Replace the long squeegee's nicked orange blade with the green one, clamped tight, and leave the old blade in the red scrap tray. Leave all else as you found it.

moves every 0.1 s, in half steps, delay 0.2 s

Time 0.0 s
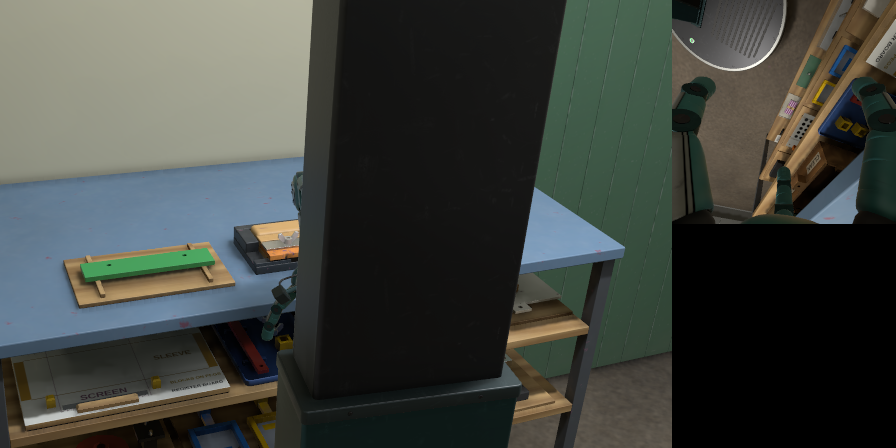C525 R504698561500600500471500596148t500416653i573542653m427542653e506613518

hold
R517500500501502508500t500506500i495497500m505497500
R542500499499506520500t500512500i490494500m510494500
R575496496500506536500t500511500i490494500m510494500
R598488494505502549500t500508500i491495500m509495500
R608474488514490557500t500506500i491495500m509495500
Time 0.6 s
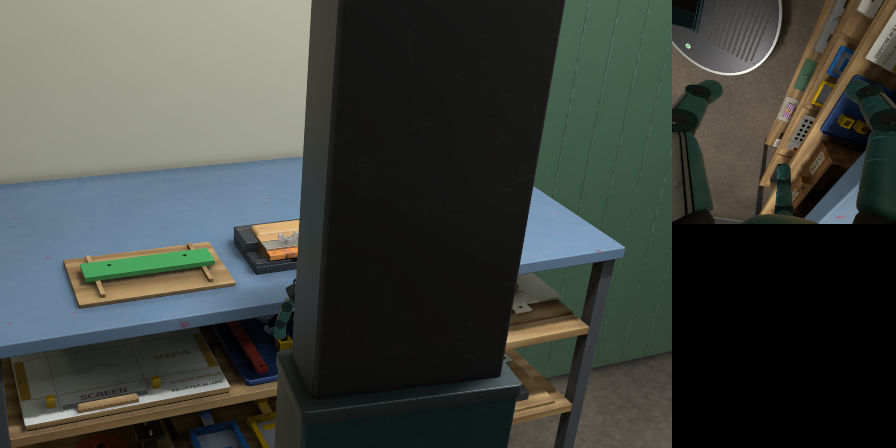C525 R509698561491600500473498596133t500425653i565537653m435537653e508614518

R605458490525472557500t500505500i491495500m509495500
R597444492534456545500t500506500i497498500m503498500
R591432499539442531500t500507500i497498500m503498500
R592420507537434514500t500500501i494497500m506497500
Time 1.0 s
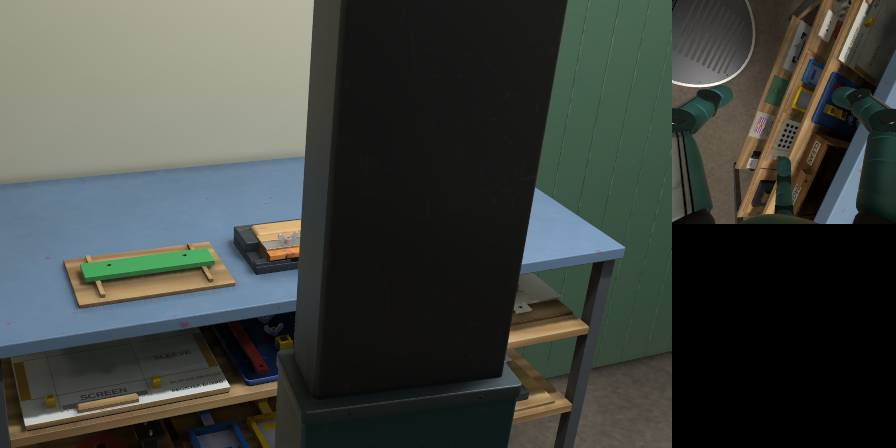C525 R526692560457590507470478593114t500433653i555532653m445532653e518613517

R593414515534432500500t500510500i479488498m521488498
R595410521529434487500t500501499i500500499m500500499
R594408523525438480500t500509499i496497500m504497500
R594404525521444475500t500498499i510506500m490506500
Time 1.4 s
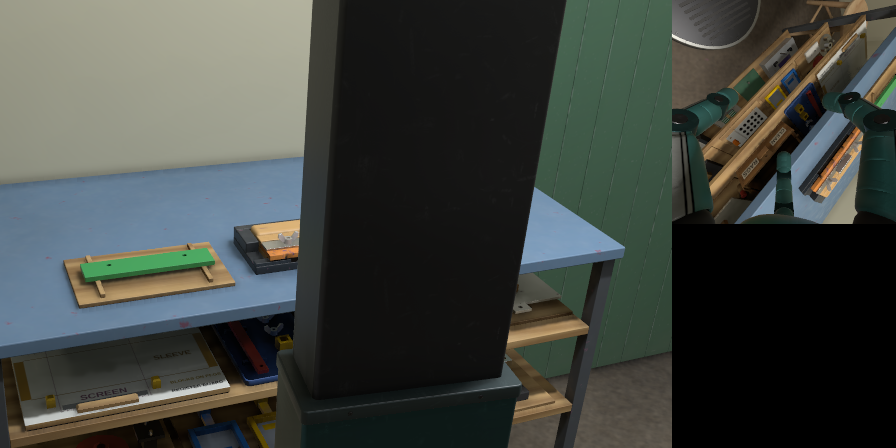C525 R545677560442581507440452564096t500438654i546527653m454527653e525612518

R590402525519450470500t500498500
R587400522516456467500
R582398519513460465500
R579394518510464464500
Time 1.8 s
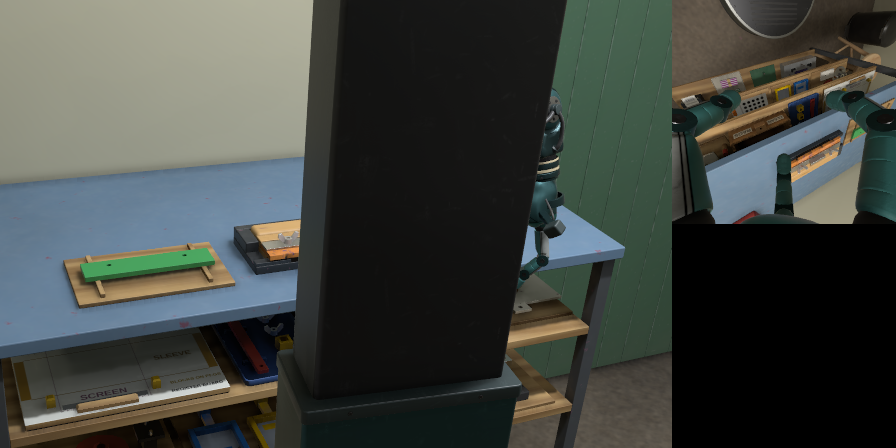C525 R567655565458591499411460522101t500441652i551529652m449529652e530610522

R572392516509470461500
R562400512508476463500
R550416507506480470500
R538436505504486477500
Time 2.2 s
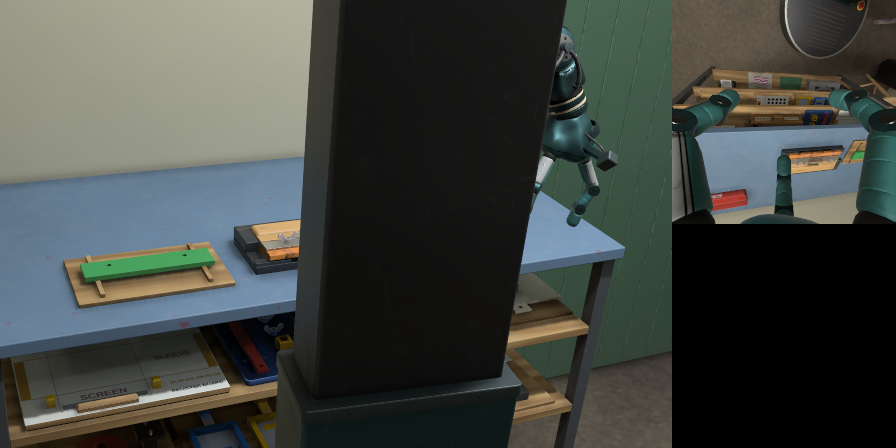C525 R584633568484599498401484498103t500440653i552530652m448530652e535607527

R525456506503492484500
R514476503501496491500
hold
hold
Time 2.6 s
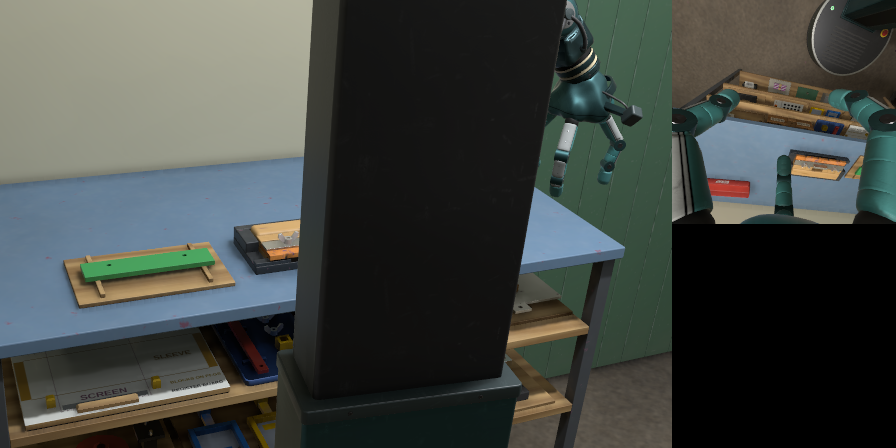C525 R591621569499600500401499489103t500440653i552530652m448530652e538605530

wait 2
B500500503
B500500508
B500500515
B500500521
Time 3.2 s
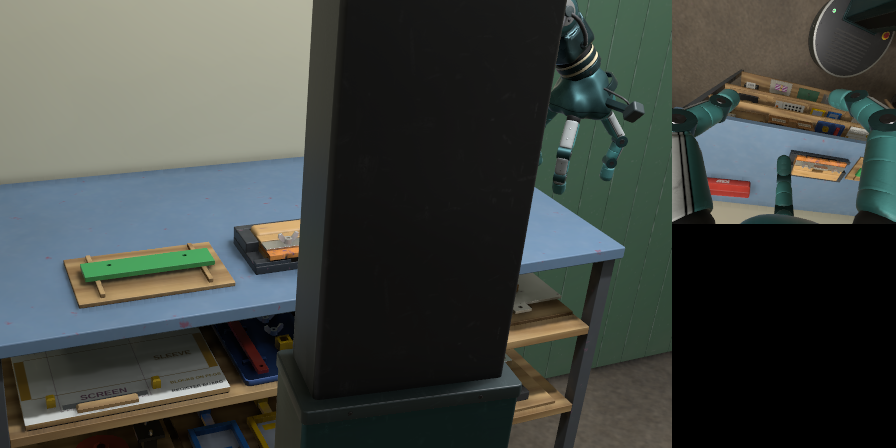C525 R592621569500600500401500488103t500440653i552530652m448530652e538604530

B500500527
B500500533
B500500538
R498500501500498500500 B500500543
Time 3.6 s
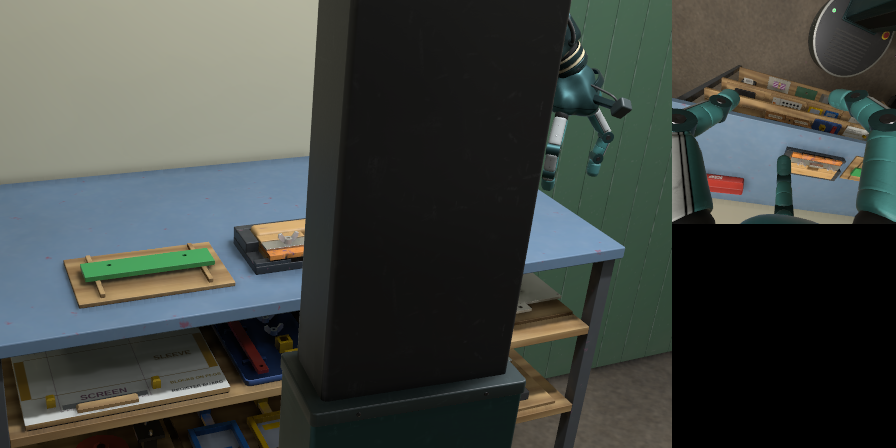C525 R587621573500600500401500483103t500440653i552530652m448530652e535604531

B500500548
B500500553
B500500558
B500500563
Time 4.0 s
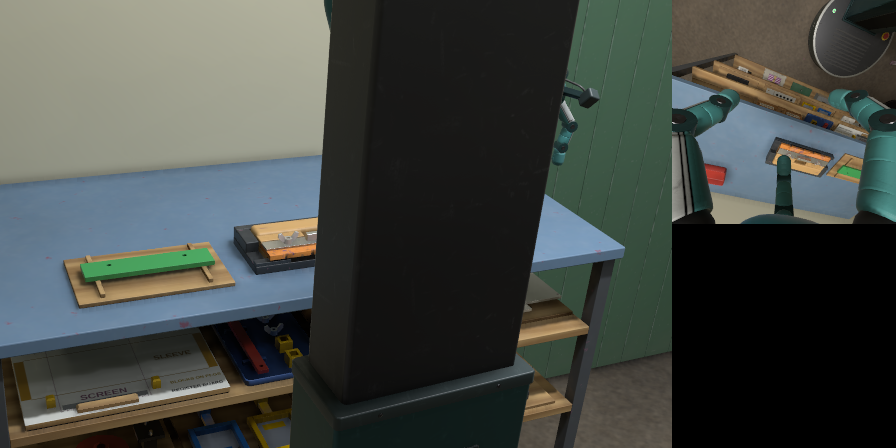C525 R577621580500600500404500472103t500440653i552530652m448530652e529604533

B500500567
B500500571
B500500574
R498500501 B500500578
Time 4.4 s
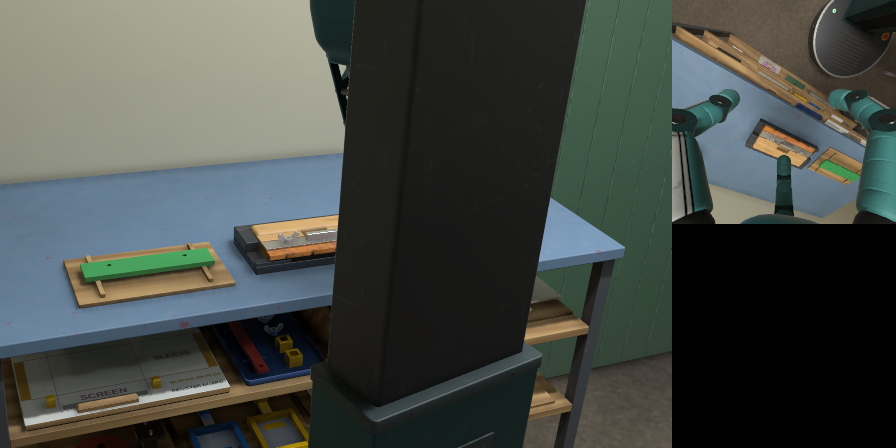C525 R556621590500600500411500454103t500440653i552530652m448530652e520604535

B500500580
B500500584
B500500586
B500500588
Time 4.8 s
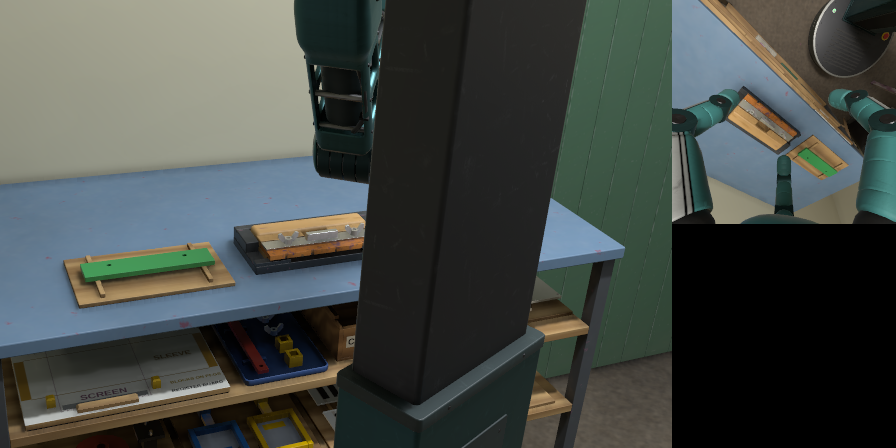C525 R531621597500600500423500436103t500440653i552530652m448530652e507604535

B500500589
B500500591
B500500592
B500500592
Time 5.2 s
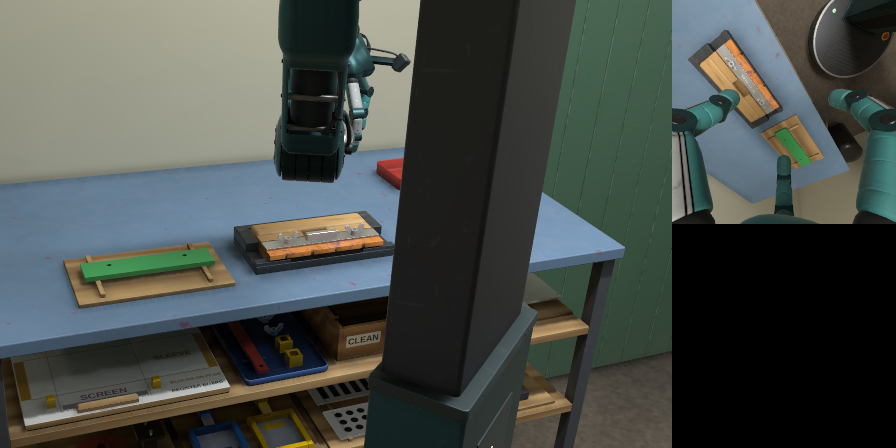C525 R506621598500600500439500421103t500440653i552530652m448530652e494604531

B500500592
B500500592
B500500591
B500500590
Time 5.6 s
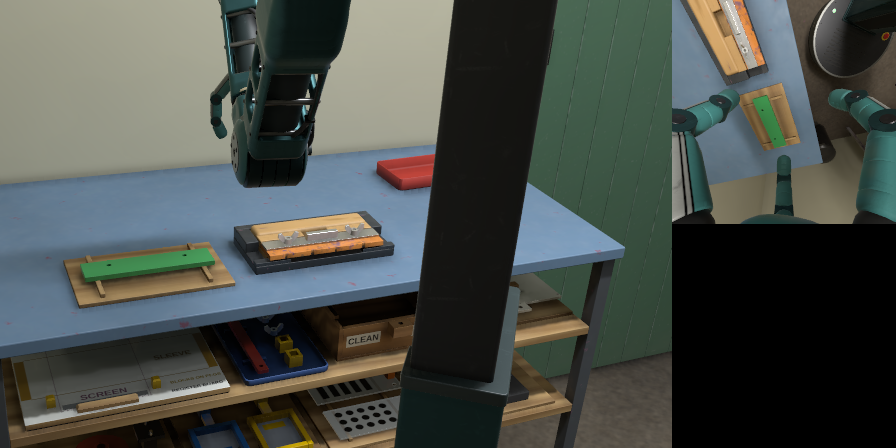C525 R472621590500600500464500407103t500440653i552530652m448530652e482604525

B500500588
B500500587
B500500584
B500500582
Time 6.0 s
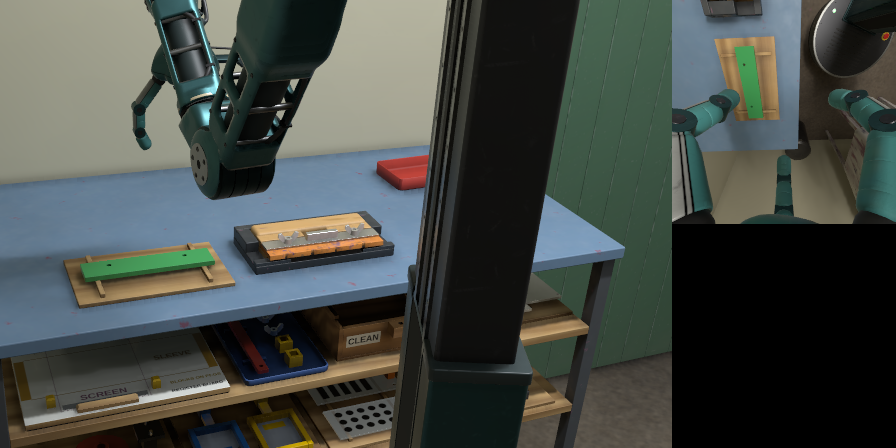C525 R445621576500600500489500401103t500440653i552530652m448530652e471604515

B500500578
B500500575
B500500571
B500500567
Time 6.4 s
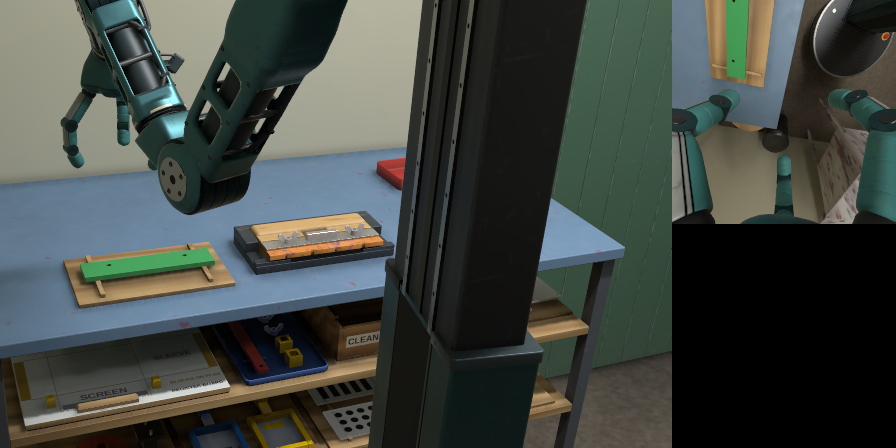C525 R425621557500600500512500401103t500440653i552530652m448530652e464604504

B500500563
B500500559
B500500554
R501500502 B500500549
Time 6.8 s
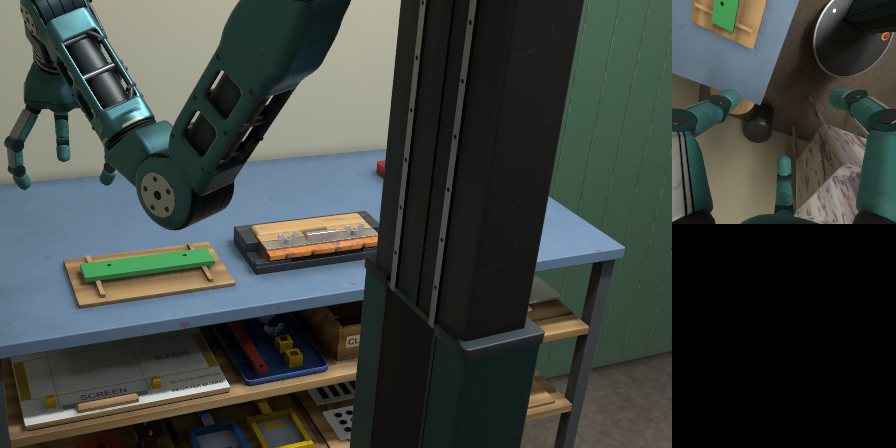C525 R412621538500600500531500405103t500440653i552530652m448530652e461604494

B500500543
B500500538
B500500533
B500500528
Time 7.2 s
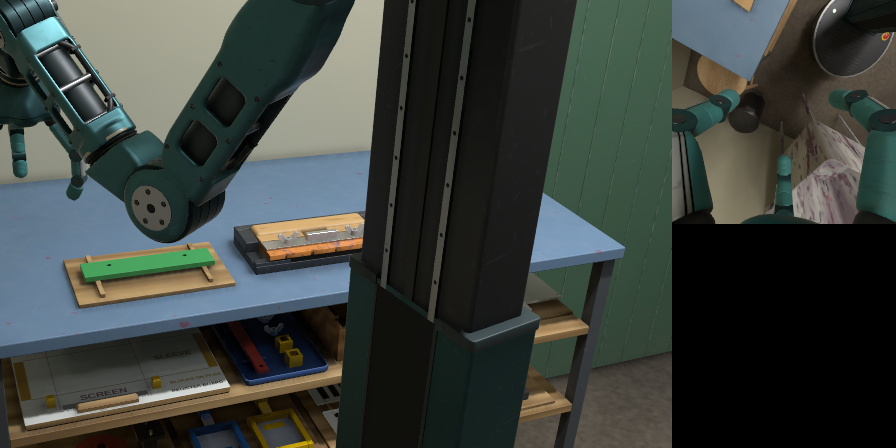C525 R405621523500600500545500411103t500440653i552530652m448530652e460604486

B500500521
R501498502 B500500515
B500500509
hold
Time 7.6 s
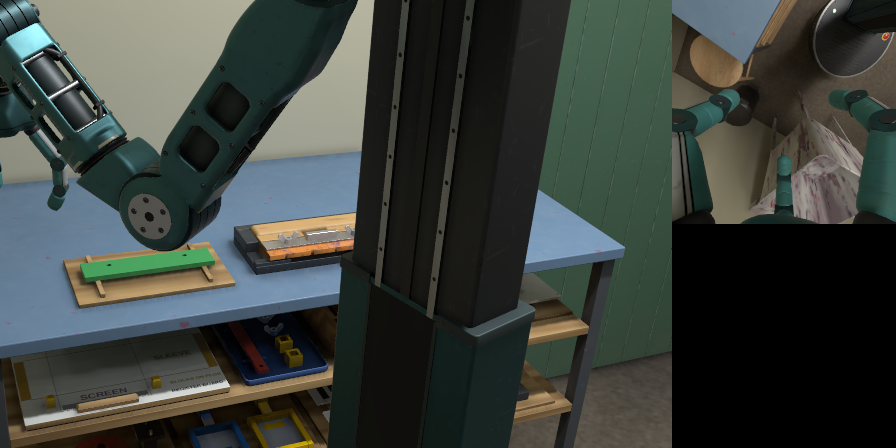C525 R401621514500600500552500414103t500440653i552530652m448530652e459604481

B495500499
B487500494
R503500501 B478500490
B469500486
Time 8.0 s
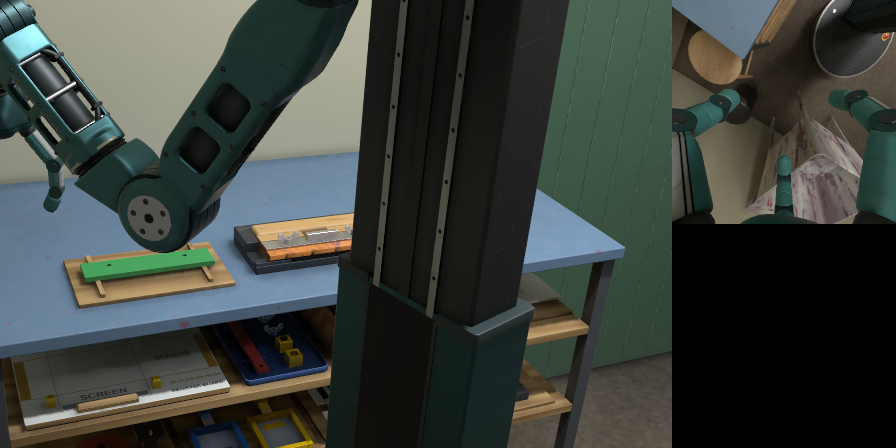C525 R401621513500600500553500415103t500440653i552530652m448530652e459604481

B460501483
B453501480
B446501478
R503500501500502500500 B440501477
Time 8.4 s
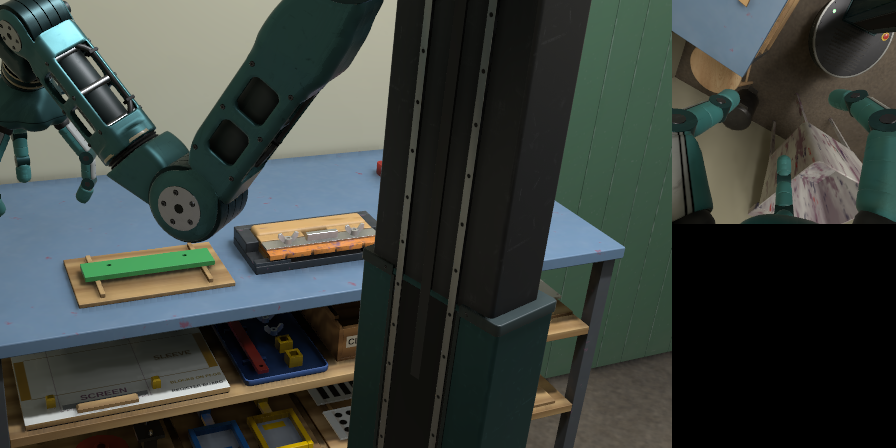C525 R411621524500600500550500414103t500440653i552530652m448530652e468604491

R503500501 B435502473
B431502471
B428502471
R503498501 B426502471
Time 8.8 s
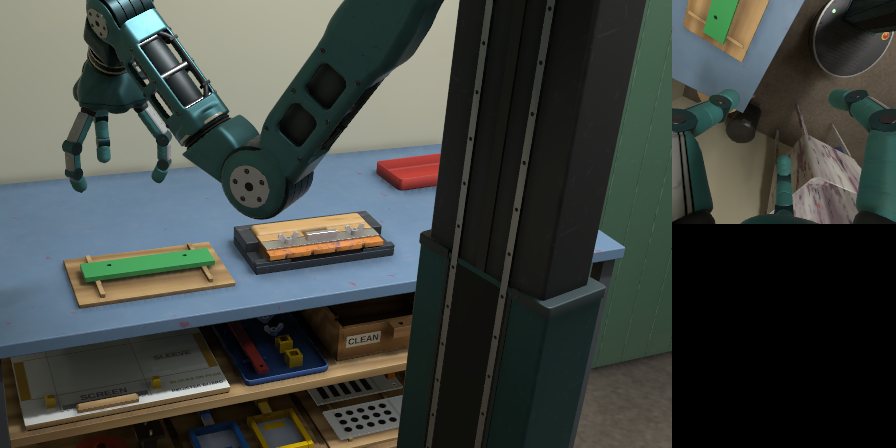C525 R432621547500600500543500410103t500440653i552530652m448530652e487604509

B425502469
B425502469
B426502470
B429502471
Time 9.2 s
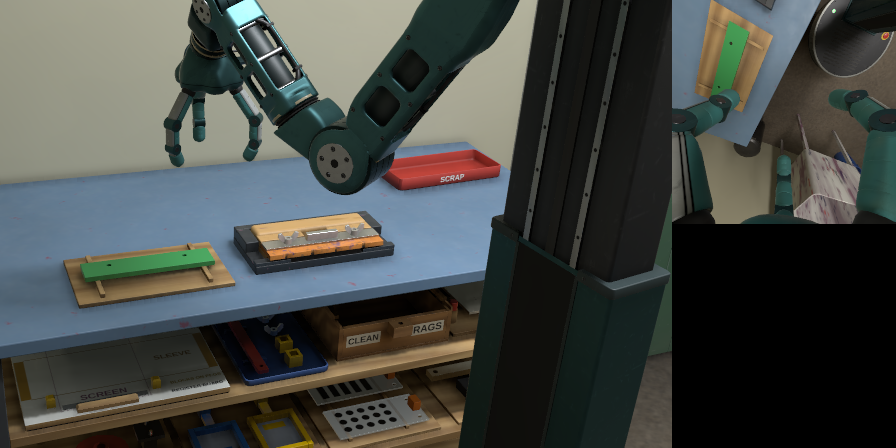C525 R462621573500600500535500406103t500440653i552530652m448530652e513604530

B432502472
B436502474
B442502477
B449501480
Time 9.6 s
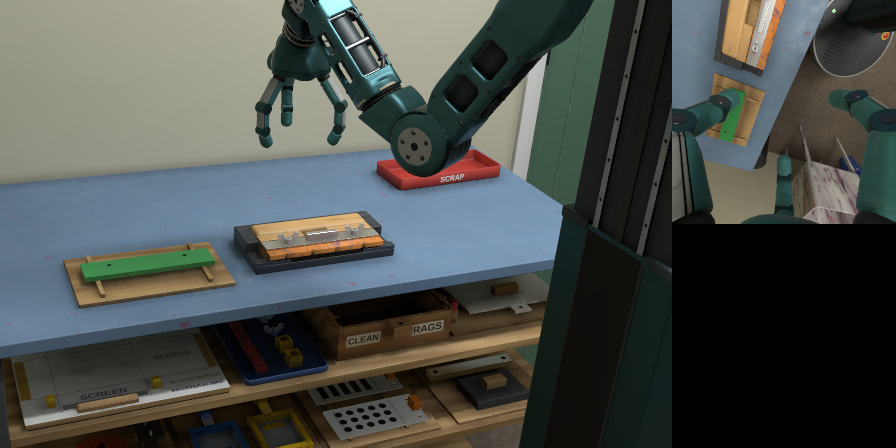C525 R493621596500600500527500404103t500440653i552530652m448530652e540604549

B456501483
B464501486
B472501489
B481501493
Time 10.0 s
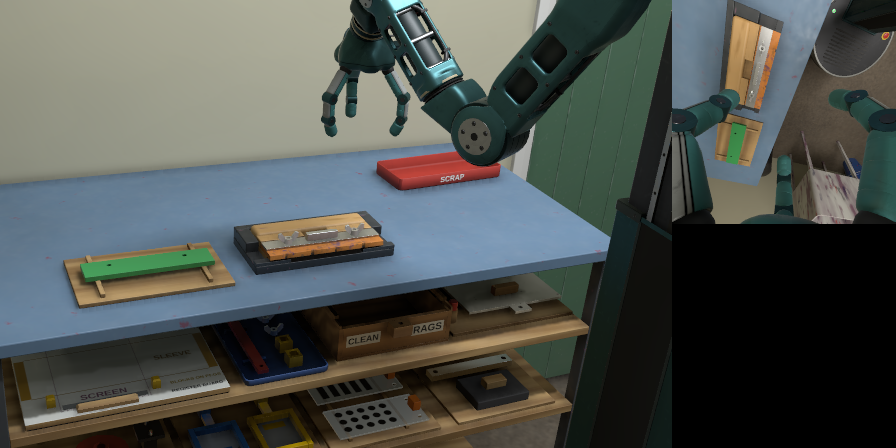C525 R517621611500600500521500402103t500440653i552530652m448530652e561604562

B490501497
hold
hold
hold
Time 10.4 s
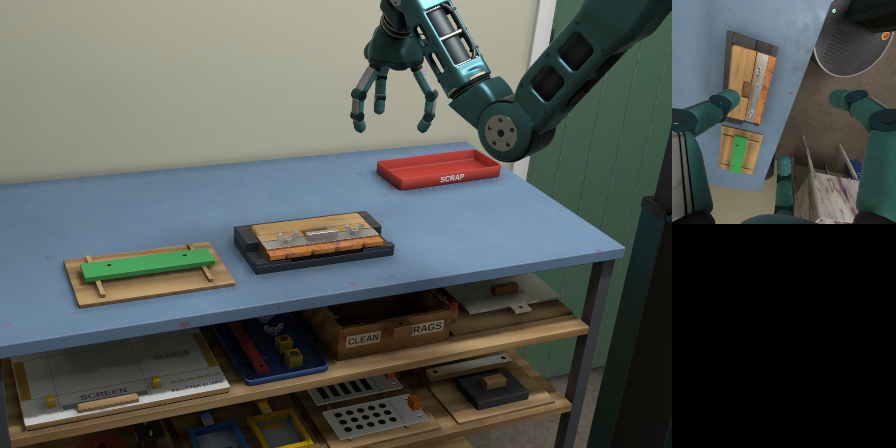C525 R527621617500600500519500402103t500440653i552530652m448530652e569604566

hold
hold
hold
hold
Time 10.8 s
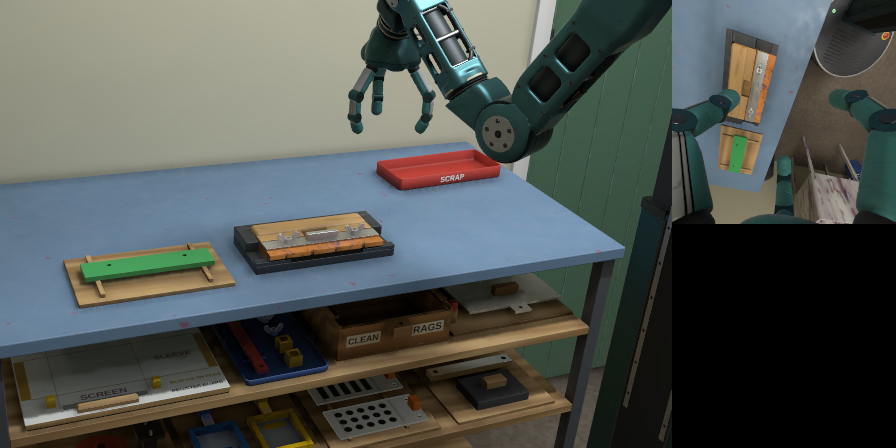C525 R525621616500600500519500402103t500440653i552530652m448530652e569604566

hold
B500500500
R500504500
R500512500e500512500
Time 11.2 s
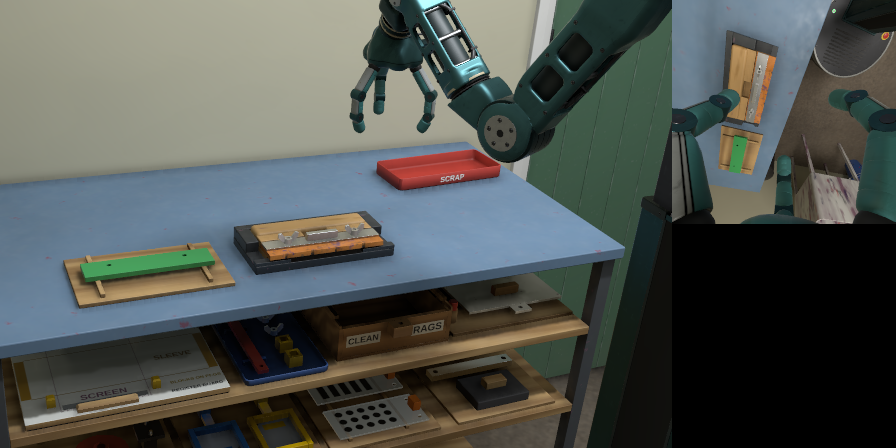C525 R526621617500600500519500402103t500440653i552530652m448530652e569604566

R502524499e500524500
R500534500e498536501
R500544500e502542499
R500556500e505548496
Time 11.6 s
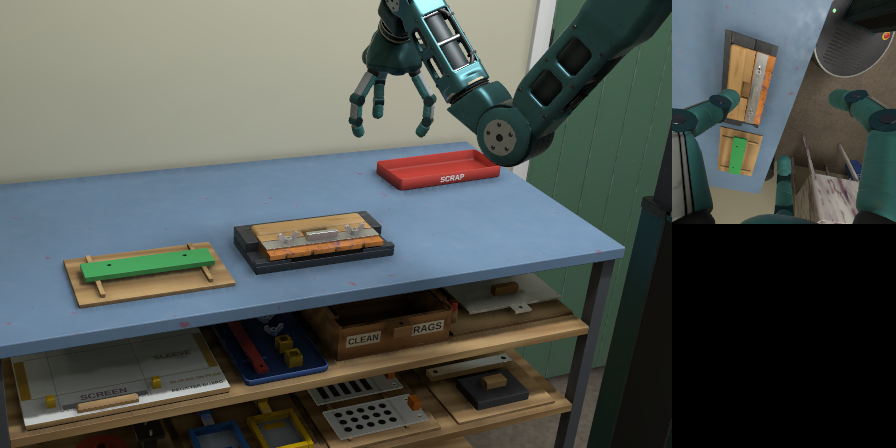C525 R526624616500600500519500402103t500440653i552530652m448530652e569607566

R500552500e503546497
R500544500e500544500
R500540500e498542501
R500544500e500544500
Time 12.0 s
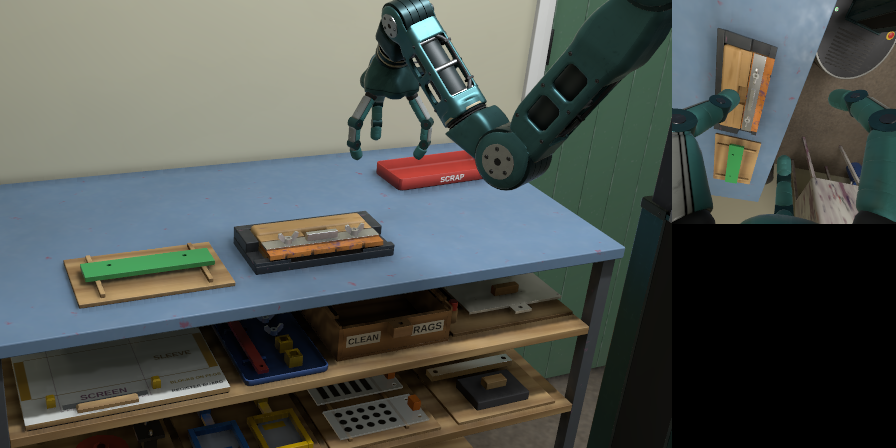C525 R526633616500600500519500402103t500440653i552530652m448530652e570616565

R500546500e500544500
R500542500e500544500
R502542499e500544500
R500542500e500544500
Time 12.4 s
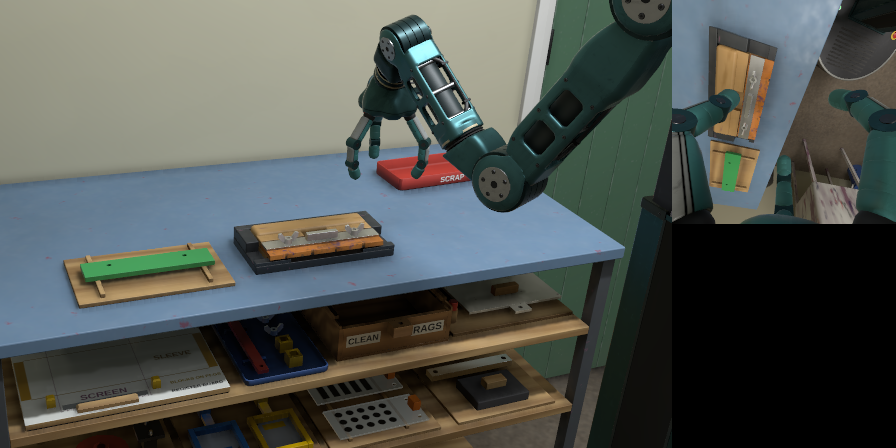C525 R526643617500600500519500402103t500440653i552530652m448530652e570625565

R500544500e500544500
R500542500e500544500
R500544500e500544500
R500544500e500544500
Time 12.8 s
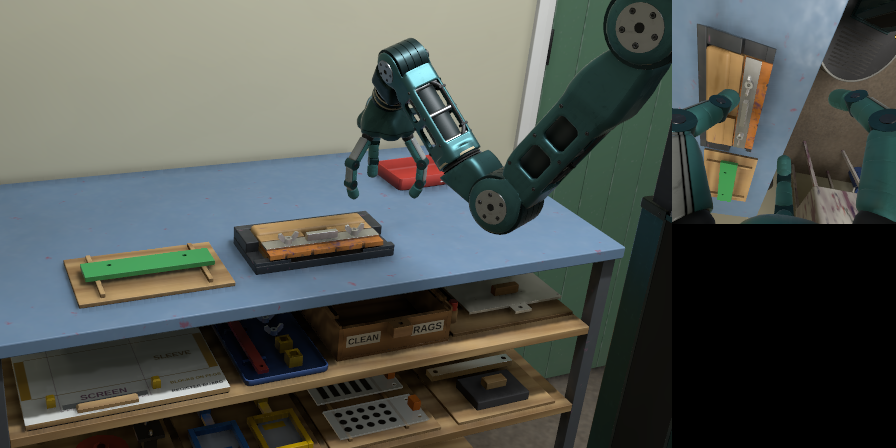C525 R526652617500600500519500402103t500440653i552530652m448530652e570634565

R499544498e500544500
R499542498e500544500
R500540500e498542501
R500532500e495540504
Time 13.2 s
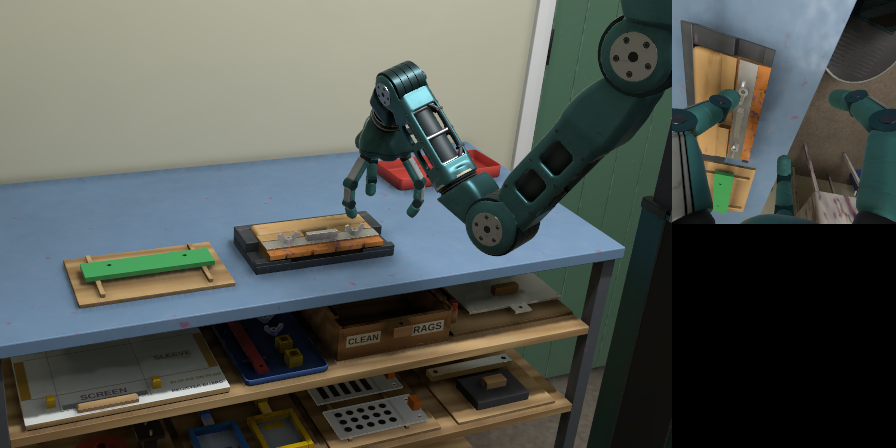C525 R526661617500600500519500402103t500440653i552530652m448530652e570643565

R500520500e495530504
R500508500
hold
hold
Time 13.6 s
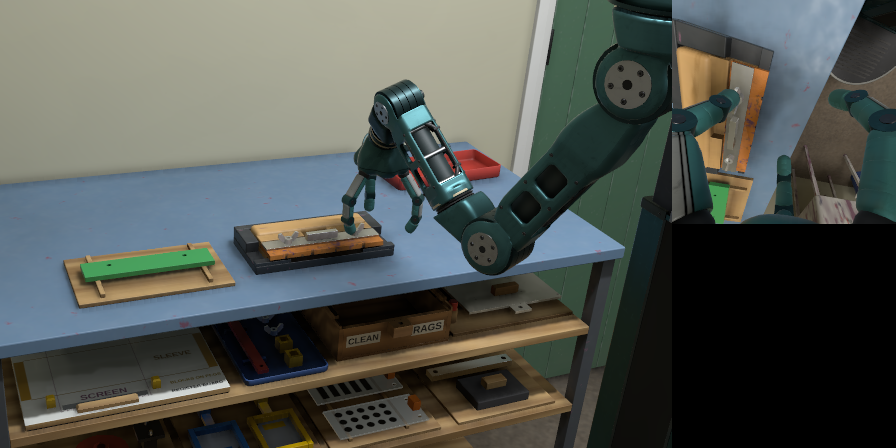C525 R526667616500600500519500402103t500440653i552530652m448530652e569651566

hold
R499502498
R491506493500496500500
R482510485500492500500
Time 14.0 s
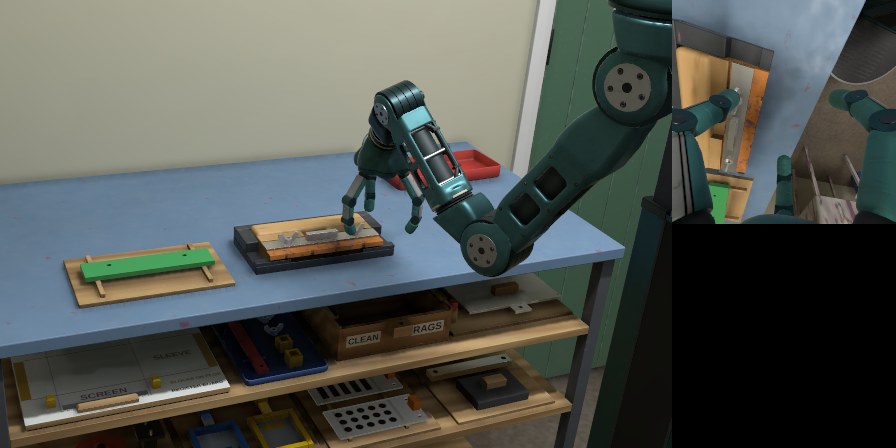C525 R526667616500600500519500402103t500440653i552530652m448530652e569651566

R479510484500492500500
R483508487500494500500
R491506493
hold
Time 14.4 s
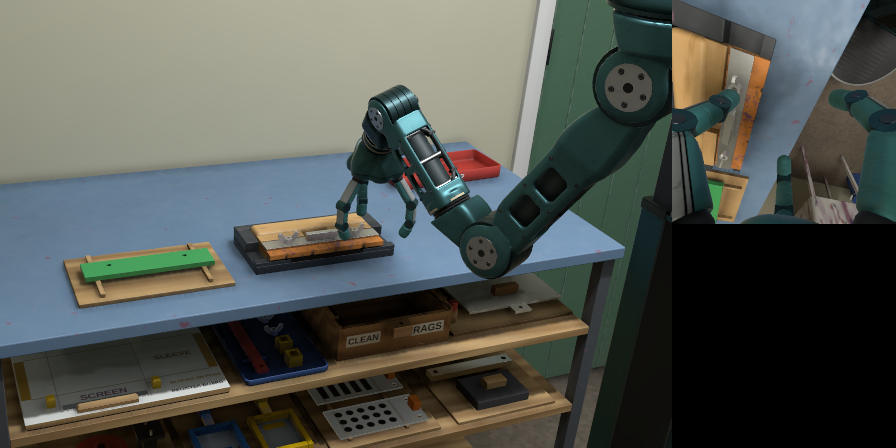C525 R523669614500600500523500403103t500440653i552530652m448530652e569651565

R500500500
hold
R502502499
R509510497
R519518495
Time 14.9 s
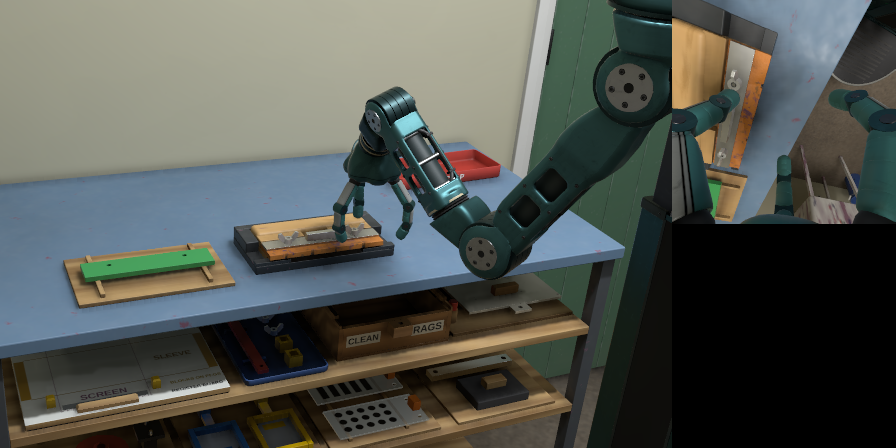C525 R522669613500600500524500403103t500440653i552530652m448530652e568651564

R518524496
R510528498501500502500
R504528499
R502524499
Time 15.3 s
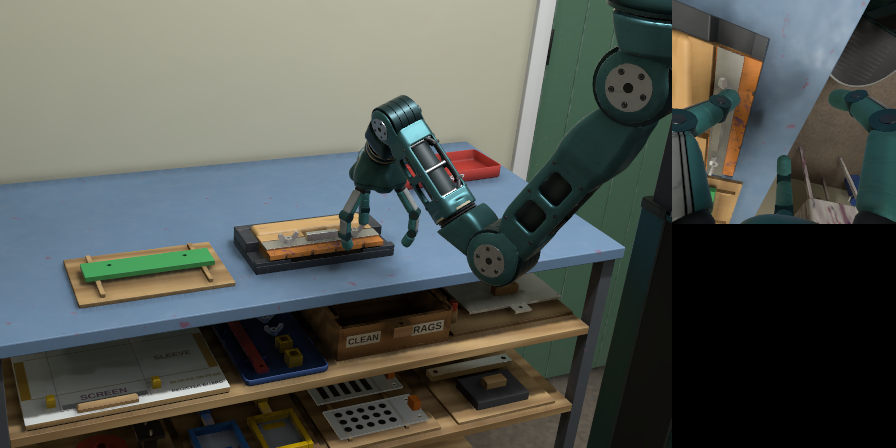C525 R525673613500600500524500403103t500440653i552530652m448530652e571653563

R502514506
R503506514
R502500518
R500498517
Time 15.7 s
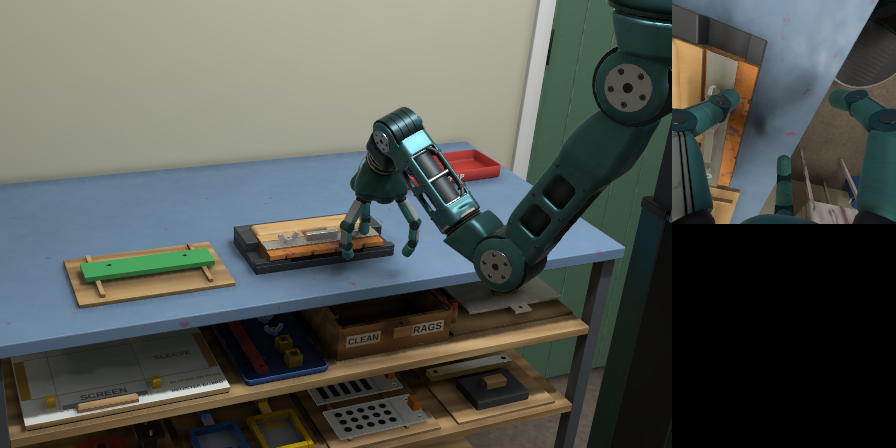C525 R525677613500600500524500403103t500440653i552530652m448530652e574654561

R498498513
R496500512
R496500512t500496499
R495500510
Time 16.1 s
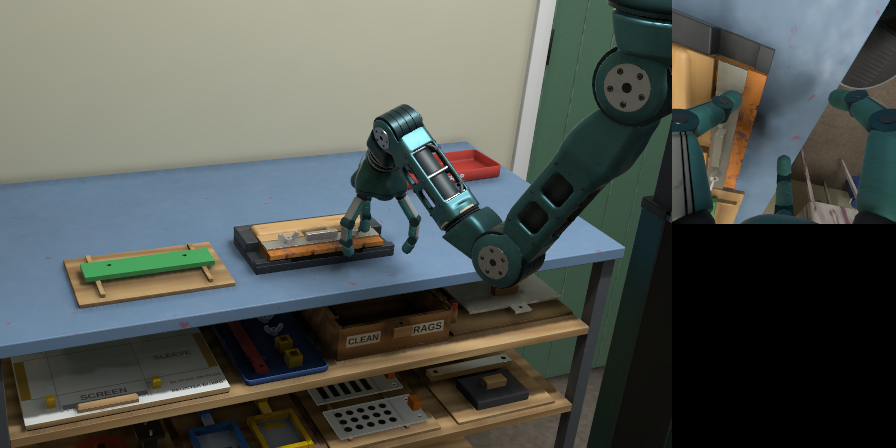C525 R525677616500600500524500403101t500443653i552530652m448530652e573654563

R496500508t500495499
Rt500495500
Rt500495500
hold
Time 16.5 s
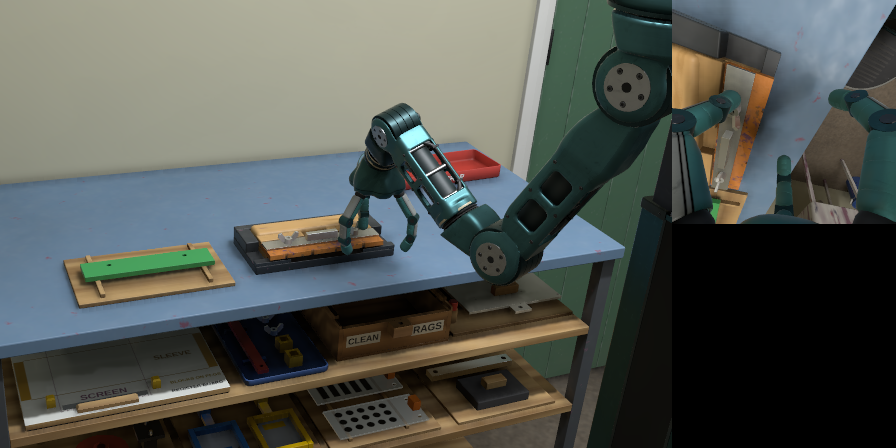C525 R525677618500600500524500403102t500441652i552530652m448530652e573653564

Rt500496500
R498500501
R495500504
R488500509t500498500
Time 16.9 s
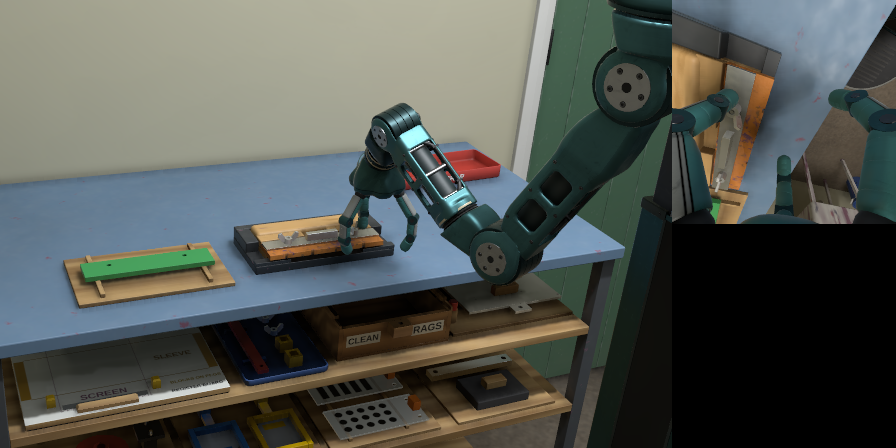C525 R525677618500600500524500403104t500439652i552530652m448530652e572653564

R478500510
R466500506
R461500493
R466500472t500499500
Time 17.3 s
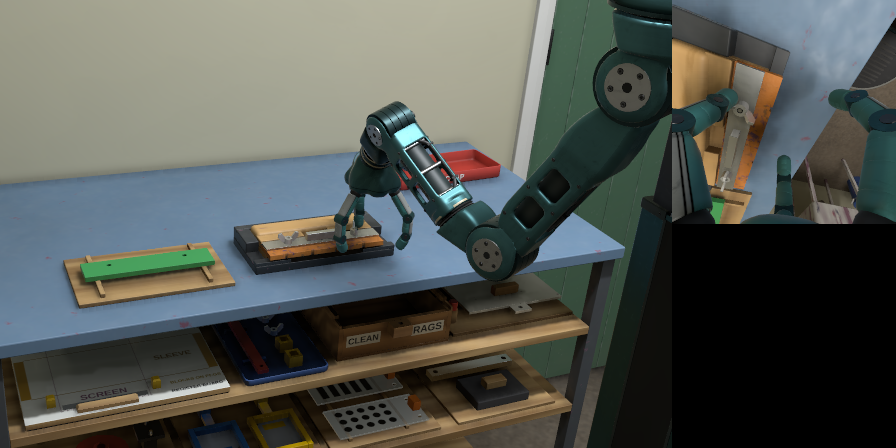C525 R522677619500600500524500403104t500438652i552530652m448530652e571652565

R484500457t500501500
R508498452t500503500
R531500463
R548500487t500505501
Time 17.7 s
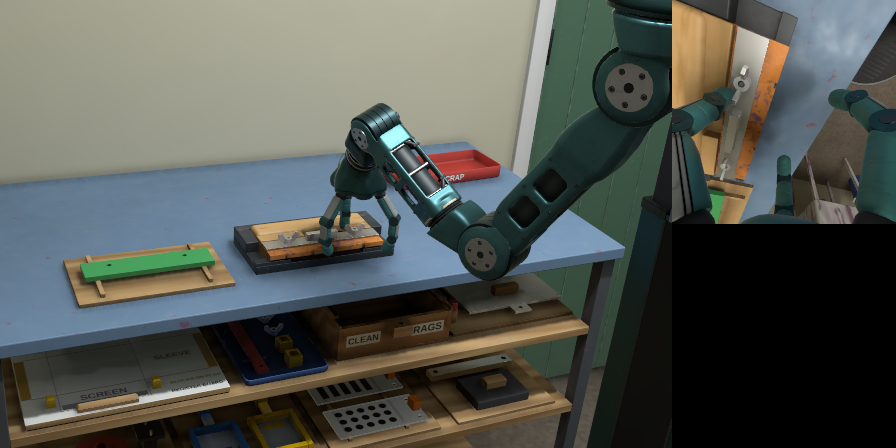C525 R516677615500600500524500403107t500435652i552530652m448530652e568651564

R548500514t500506501
R533500539t500505500
R508500550t500502500
R480498545
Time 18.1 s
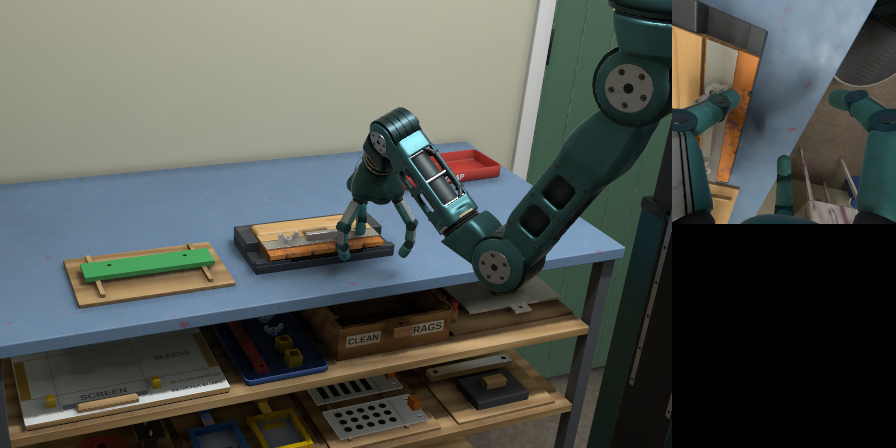C525 R524677612499600500525500403102t500441653i552530652m448530652e573654560

R461500527t500497500
R451500499t500495500
R456500473t500494500
R477498453
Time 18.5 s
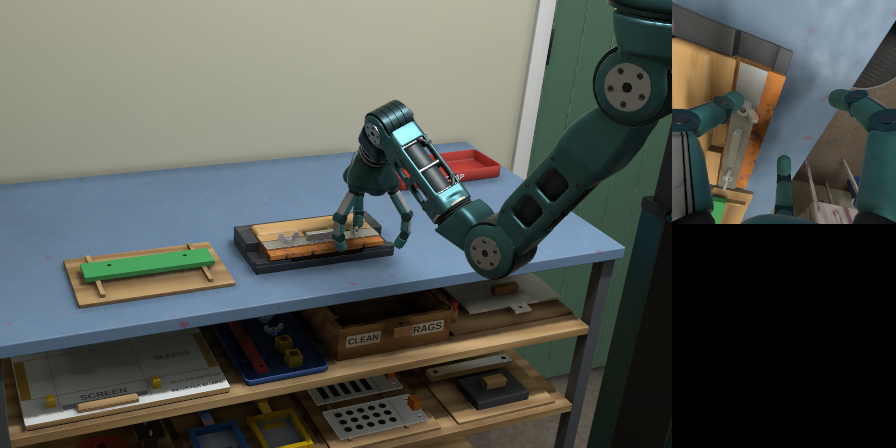C525 R521677620500600500524500403101t500443653i552530652m448530652e570651565

R503498450
R532500461t500502500
R548500485t500503500
R549500512t500504500
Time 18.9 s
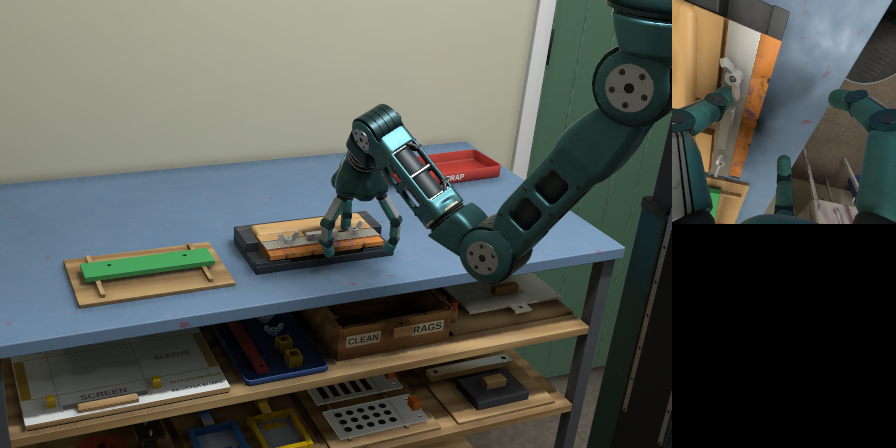C525 R518677612499600500524501403106t500436653i552530652m448530652e568652562

R533500537t500504500
R508500550
R480498545
R459500528t500497499
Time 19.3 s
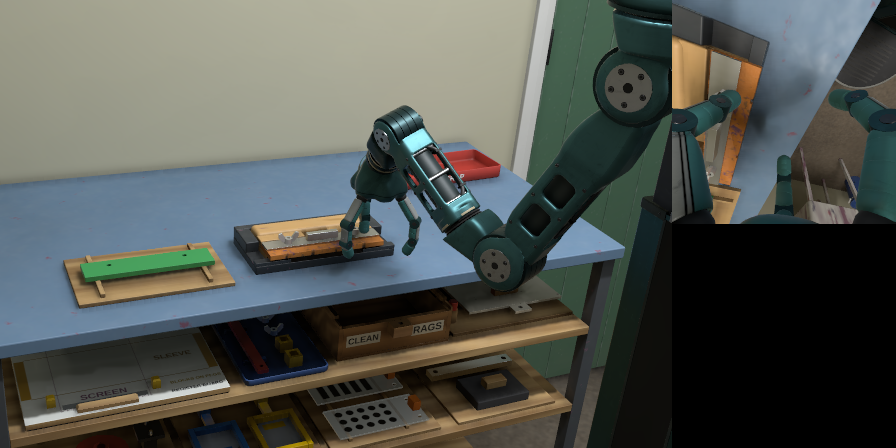C525 R525677615499600500525500403102t500443653i552530652m448530652e574654561

R452500503t500495499
R456498473t500495500
R475498456t500497500
R502498448
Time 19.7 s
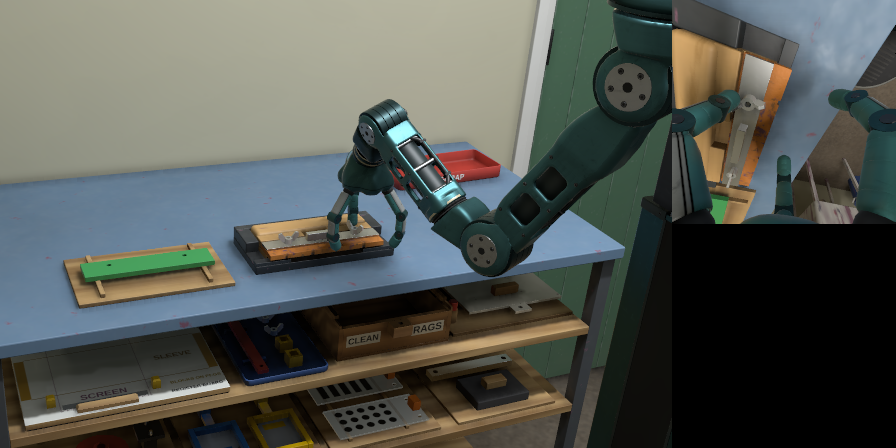C525 R519677619500600500524500403104t500439652i552530652m448530652e569651566

R530500459t500502500
R547500483t500504501
R548500510t500505501
R535500536t500505501
